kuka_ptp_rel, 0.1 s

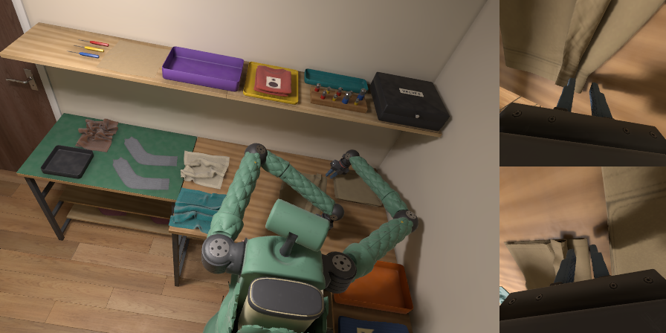R joints 82 52 -87 80 104 -75 25, 895 -382 43, 1 35 -93, -1 -93 -36, 26. L joints 98 -7 -107 107 99 -88 111, 464 -248 38, 0 32 -95, -1 -95 -32, 26. Torso joints 572. Base. Camera -547 230 1547, 68 -5 -73, 9 -99 15

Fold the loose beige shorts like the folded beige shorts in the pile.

R: PTP_REL {A1 0.86, A2 -0.11, A3 -0.53, A4 0.44, A5 -1.52, A6 -1.11, A7 1.05}
L: PTP_REL {A1 0.06, A2 0.50, A3 0.69, A4 0.50, A5 -0.50, A6 0.85, A7 0.15}
